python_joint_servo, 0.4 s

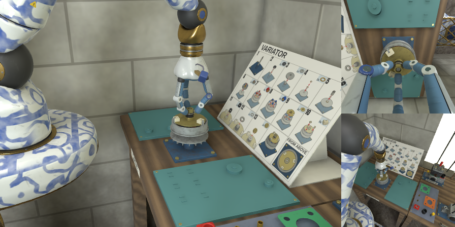R joints 13 29 26 110 -17 46 -127, 489 57 933, 0 0 -100, -86 52 0, 26, tips 0 -21 147, 18 11 146, -18 11 146. Torso joints 545. Base. Camera 205 -702 1265, 26 88 -40, 96 -29 0
arm.servo_j([0.234, 0.498, 0.457, 1.912, -0.302, 0.799, -2.209])
arm.gripper.move(0.026)
arm.move_thumb(0.000, -0.021, 0.147)
arm.move_index(0.018, 0.011, 0.146)
arm.move_middle(-0.018, 0.011, 0.146)
torso.move(0.545)
base.move(0.000, 0.000, 0.000)

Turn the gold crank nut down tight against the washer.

arm.servo_j([0.234, 0.497, 0.457, 1.912, -0.301, 0.799, -2.206])
arm.gripper.move(0.016)
arm.move_thumb(0.000, -0.015, 0.147)
arm.move_index(0.013, 0.008, 0.146)
arm.move_middle(-0.015, 0.009, 0.146)
